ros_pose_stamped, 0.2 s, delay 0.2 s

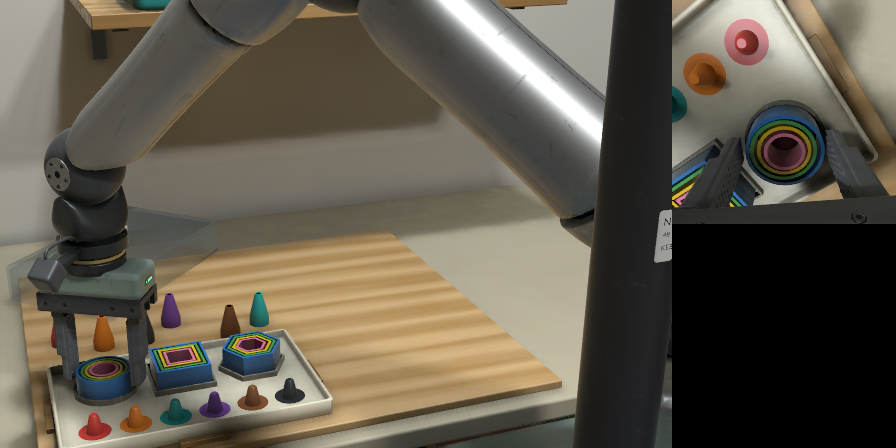R 408 431 44, 0 0 -100, 50 87 0, 63. Base. Camera -519 507 537, 88 -32 -35, -34 -94 0
pose: {position: {x: 0.4079, y: 0.4312, z: 0.0439}, orientation: {x: 0.258, y: 0.966, z: 0.002, w: 0.001}}
gripper: {position: 0.0632}
base: {forward: 0.0000, left: 0.0000, turn_left: 0.000}

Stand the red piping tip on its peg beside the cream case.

pose: {position: {x: 0.4230, y: 0.4344, z: 0.0807}, orientation: {x: 0.258, y: 0.966, z: 0.003, w: 0.002}}
gripper: {position: 0.0532}
